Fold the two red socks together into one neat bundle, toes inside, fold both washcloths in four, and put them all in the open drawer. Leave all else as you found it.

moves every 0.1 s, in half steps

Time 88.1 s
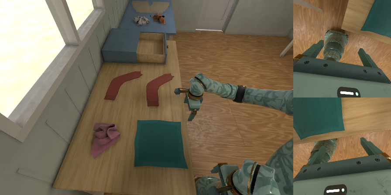C550 R561663363500600501500499600110e627638373 L570650267500600499499501600110e565586195

hold
hold
R498502502504494501500
R497506507510486500500
R494510511516478501500
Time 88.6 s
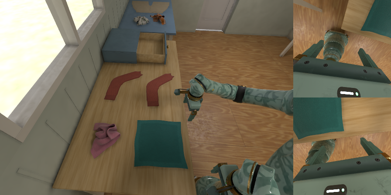C550 R561663363499600503497497600110e627638373 L570650267500600499499501600110e565586195

R489510516521470502500
R487512519527460501500
R481512522535450500500
R476510523540440499500
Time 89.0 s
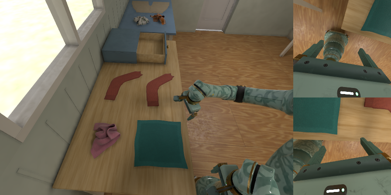C550 R558666367495597523467476591110e627638373 L570650267500600499499501600110e565586195

R469506522546430496500e499504496
R464502516554422493500e499506496
R454494506559414490500e500502498
R448488493565408486500e500500498
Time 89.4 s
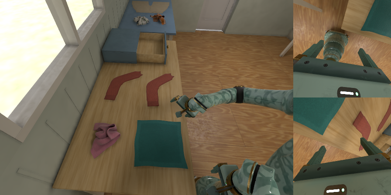C550 R550667371477583551424452543110e626638373 L570650267500600499499501600110e565586195

R443480478573402485500e502502498
R437474456579400486500e504504497
R432462439582408494500e499506496
R425446422577420511500e495506493
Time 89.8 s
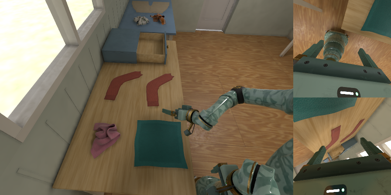C550 R536661362441551562419461456110e626639372 L570650267500600499499501600110e565586195

R417428409564432529500e486506490
R411412400546440543500e476500490
R412404392531442547500e464494494
R419400384520440543500e459486497
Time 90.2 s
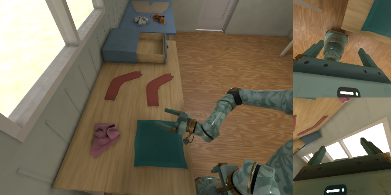C550 R518643341409510539460470413110e620639370 L570650267500600499499501600110e565586195

R433404372517436538500e457480499
R451410358518432533500e455476500
R472422344521428529500e455476500
R495436336527426526500e455474498
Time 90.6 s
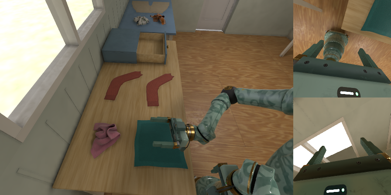C550 R508625311402484491512481403110e611635369 L570650267500600499499501600110e565586195

R517454332532426521500e457472496
R536472337538426518500e457472496
R552492349541426515500e459470495
R566514366544428510500
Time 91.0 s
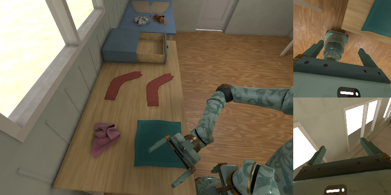C550 R514619280420480444556508418110e601630367 L570650267500600499499501600110e565586195

R573530387548432508500
R579546409552436505500
R577560431556440504500e462460494
R574572458559444502500e466462494
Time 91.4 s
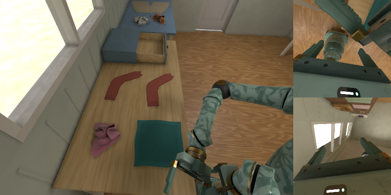C550 R530627257457504410585535461110e594622366 L570650267500600499499501600110e565586195

R568578484559450502500e468462493
R558580506561456501500e468460493
R548578528561460501500e470460493
R535572547561466501500e475460494
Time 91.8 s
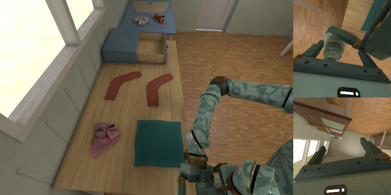C550 R545647257492550414588544517110e588614365 L570650267500600499499501600110e565586195

R525564561561470501500e477460494
R517556570559476502500e478462492
R507546576558480504500e482464493
R498536580554482505500e482466493
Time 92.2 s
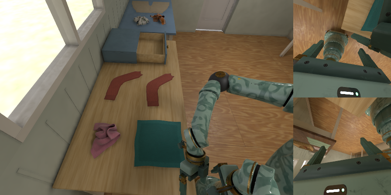C550 R548660271504582442581531550110e584607364 L570650267500600499499501600110e565585195

R492526581550484505500e485466495
R489516577545488504500e487470494
R487508573541490505500e489472494
R486502568538492506500e491476495
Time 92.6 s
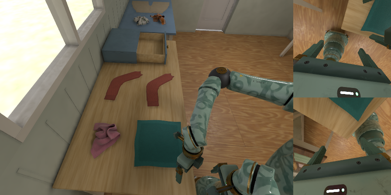C550 R547664286505595470574517565110e582600363 L570650267500600499499501600110e565586195

R484498560534494506500e491478494
R484494549527496505500e493482495
R487494539523498504500e495486497
R491494530517498503500
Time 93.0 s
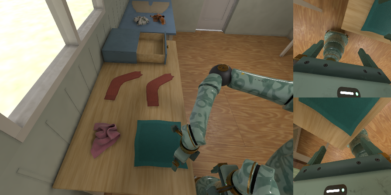C550 R543663300501600495571503571110e580597362 L570650267500600499499501600110e565586195

R495496519511498502500
R498498511506500501500
hold
R500498500
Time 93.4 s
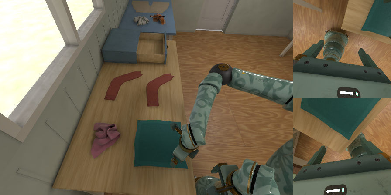C550 R542663302500600500570500571110e580595362 L570650267500600499499501600110e565586195

hold
hold
hold
B501497500
B502492500
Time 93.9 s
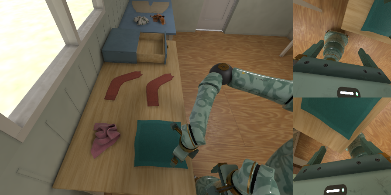C550 R542663303500600500570500571110e580595362 L570650267500600500499500600110e565586196

B503486499
B504480499
B506475499
B507471499
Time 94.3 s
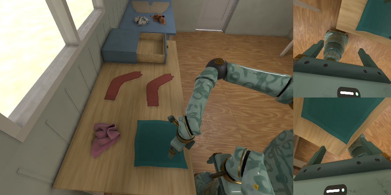C550 R540663313500600500571500571110e578595371 L568650277500600500499500600110e563586204

B507467498
B508462498
B510457498
B511453498
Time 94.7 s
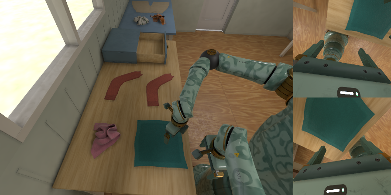C550 R536663330500600500571500570110e575595387 L564650295500600500500500600110e559586220

B511450497
B512447497
B513443497
B514440497
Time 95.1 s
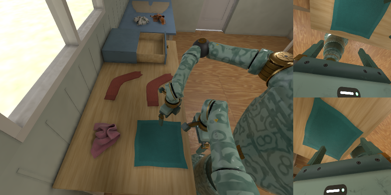C550 R532663352500600500571500570110e571595411 L560650316500600500501500600110e554586244

B514438497
B514436497
B515434497
B515433497
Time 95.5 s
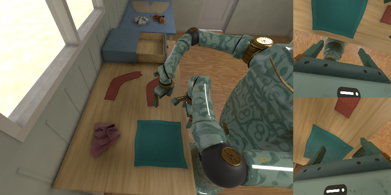C550 R526663384500600500572500569110e566595439 L553650348500600500502500600110e547586273

B515433497
B515432497
B515432497
B515433497
